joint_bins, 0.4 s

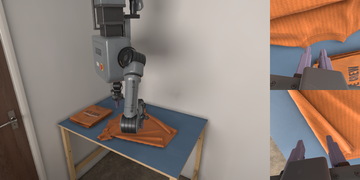R joints -24 30 -47 123 -8 -86 -53, 141 -100 122, 0 -1 -100, 91 42 0, 50. L joints 49 75 -119 126 -29 -43 33, 144 325 122, 0 0 -100, -100 -8 0, 20. Torso joints 635. Base. Camera -395 -1131 892, 41 83 -37, 89 -45 -1

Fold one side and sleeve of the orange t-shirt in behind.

128 128 127 128 128 128 128 136 128 128 128 128 128 128 128 55 128 136 86 176
